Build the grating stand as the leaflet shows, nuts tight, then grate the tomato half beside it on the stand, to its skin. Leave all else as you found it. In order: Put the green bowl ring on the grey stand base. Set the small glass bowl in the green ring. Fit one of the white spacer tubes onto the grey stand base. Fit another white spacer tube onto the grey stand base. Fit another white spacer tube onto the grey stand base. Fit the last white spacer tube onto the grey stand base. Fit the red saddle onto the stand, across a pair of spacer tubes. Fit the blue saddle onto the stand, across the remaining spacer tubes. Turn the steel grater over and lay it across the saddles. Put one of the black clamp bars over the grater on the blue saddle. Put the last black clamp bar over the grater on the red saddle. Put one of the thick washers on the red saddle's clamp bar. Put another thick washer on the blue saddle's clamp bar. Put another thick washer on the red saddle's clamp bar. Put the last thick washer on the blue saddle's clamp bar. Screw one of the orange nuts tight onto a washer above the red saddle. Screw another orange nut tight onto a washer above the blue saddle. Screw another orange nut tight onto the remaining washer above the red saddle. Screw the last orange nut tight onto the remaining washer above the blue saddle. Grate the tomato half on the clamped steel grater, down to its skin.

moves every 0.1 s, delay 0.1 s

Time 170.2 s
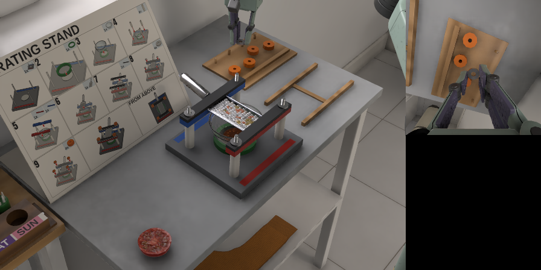C543 R525693555500600500408500539021e611650531

R496463463e503466491
R496472458500500500500
R495477454
R495483451
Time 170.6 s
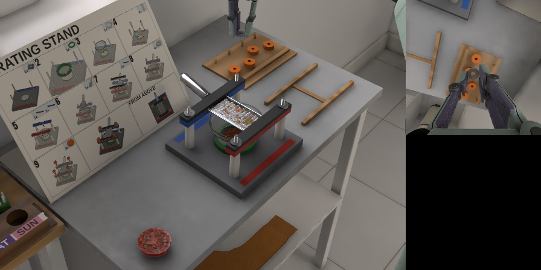C543 R524680538500600501408499539021e612639528

R494488449
R494493448
R494496449
R495499451e489501500
